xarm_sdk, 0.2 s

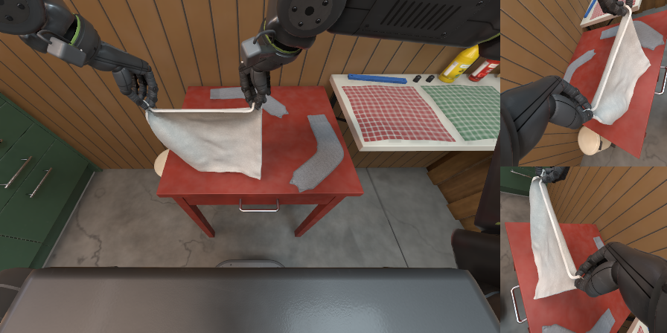R 432 -10 1106, -12 -8 -99, 81 57 -14, 0, tips 13 34 103, 18 46 105, 3 46 104, -10 41 102, -23 43 92. L 431 217 1106, -11 8 -99, -82 56 14, 1, tips 15 -36 103, 18 -48 105, 3 -49 106, -11 -43 102, -23 -45 92. Base. Head 0 57. Camera 123 1 1347, 54 0 -84, 0 -100 0
right.set_servo_cartesian([431.8, -10.3, 1106.0, -171.8, 0.0, 125.3])
right.set_gripper_position(1)
right.move_thumb(12.6, 33.6, 103.2)
right.move_index(17.7, 46.3, 105.0)
right.move_middle(3.0, 46.2, 104.3)
right.move_ring(-10.4, 41.3, 102.5)
right.move_little(-23.2, 42.9, 92.0)
left.set_servo_cartesian([430.8, 216.5, 1106.3, 171.9, 0.1, -124.6])
left.set_gripper_position(6)
left.move_thumb(14.7, -35.7, 102.9)
left.move_index(17.6, -48.3, 104.9)
left.move_middle(3.0, -49.5, 105.6)
left.move_ring(-10.6, -43.3, 102.1)
left.move_little(-23.4, -45.5, 91.9)
base.move(0.0, 0.0, 0.0)
head.move(0.1, 57.2)

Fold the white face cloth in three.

right.set_servo_cartesian([373.3, -11.1, 1110.7, -167.0, -0.1, 125.3])
right.set_gripper_position(0)
right.move_thumb(13.9, 43.9, 99.1)
right.move_index(17.5, 39.1, 102.3)
right.move_middle(3.3, 44.4, 103.6)
right.move_ring(-10.4, 41.2, 102.5)
right.move_little(-23.1, 43.1, 92.0)
left.set_servo_cartesian([370.7, 216.5, 1110.7, 167.0, 0.2, -124.8])
left.set_gripper_position(0)
left.move_thumb(13.8, -45.1, 99.2)
left.move_index(17.4, -41.1, 102.3)
left.move_middle(3.4, -45.2, 103.5)
left.move_ring(-10.6, -44.1, 102.1)
left.move_little(-23.3, -45.5, 91.9)
base.move(0.1, -0.1, 0.0)
head.move(0.2, 57.3)
